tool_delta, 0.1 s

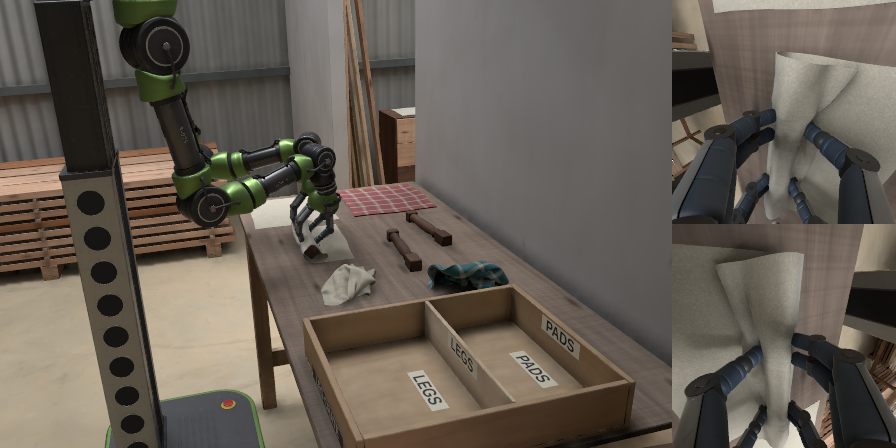R -110 642 1628, -46 89 -3, -85 -45 -27, 27, tips 0 -30 145, 12 16 147, -12 13 147. L -129 644 1741, -41 89 -20, 87 45 19, 26, tips 0 28 146, 12 -15 147, -12 -16 147. Base. Camera 685, -2 35 94, 100 4 0

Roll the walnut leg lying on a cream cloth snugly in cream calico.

R500502502482500500485t500516495i500487495m500488496 L500499502518500500485t500484495i500513496m500512495 B500500500
